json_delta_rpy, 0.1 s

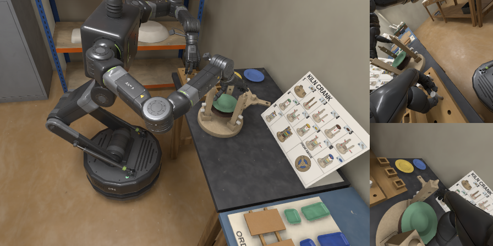R 547 -115 969, 0 2 -100, 74 67 1, 96, tips 15 -25 115, 21 121 114, 4 121 116, -12 122 112, -28 118 92. L 352 125 891, 0 0 -100, -26 97 0, 9, tips 15 -33 124, 24 -57 126, 7 -58 125, -10 -40 61, -21 -40 56. Base. Camera 381 -988 1669, 0 69 -73, 99 12 11

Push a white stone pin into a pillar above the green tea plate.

{"right": {"position": {"x": 0.0, "y": 0.0, "z": 20.2}}, "left": {"position": {"x": 0.6, "y": -0.1, "z": 8.7}, "grip": 0.00, "ring": {"ring_x": 0.0, "ring_y": -1.0, "ring_z": -0.7}, "little": {"little_x": -0.9, "little_y": -0.3, "little_z": -1.4}}}
